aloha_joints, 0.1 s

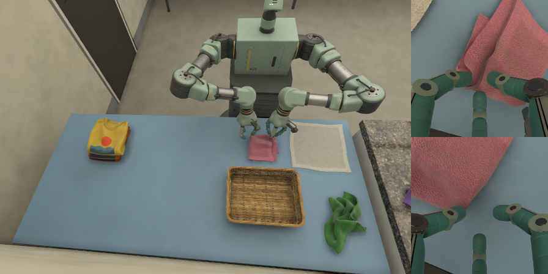R joints 107 24 -113 131 -126 79 -3, 395 -58 862, 21 10 -97, 2 -100 -10, 38, tips 0 -27 146, 23 14 147, -24 14 147. L joints 96 30 -100 134 -133 92 57, 393 69 861, 22 -13 -97, 90 -35 25, 21, tips 0 19 146, 16 -10 146, -15 -8 146. Torso joints 282. Base. Camera 974 -146 1835, -49 -11 -87, -10 99 -7
[1.670, 0.527, -1.746, 2.331, -2.328, 1.608, 0.995, 0.15, 0.000, 0.019, 0.146, 0.016, -0.010, 0.146, -0.015, -0.008, 0.146, 1.865, 0.417, -1.965, 2.294, -2.191, 1.373, -0.050, 0.27, 0.000, -0.027, 0.146, 0.023, 0.014, 0.147, -0.024, 0.014, 0.147, 0.282, 0.000, 0.000, 0.000]

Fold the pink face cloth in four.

[1.691, 0.527, -1.693, 2.318, -2.295, 1.673, 1.113, 0.26, 0.000, 0.026, 0.147, 0.022, -0.013, 0.147, -0.023, -0.013, 0.147, 1.907, 0.428, -1.942, 2.283, -2.134, 1.383, -0.099, 0.27, 0.000, -0.027, 0.146, 0.024, 0.014, 0.147, -0.024, 0.014, 0.147, 0.281, 0.000, 0.000, 0.000]
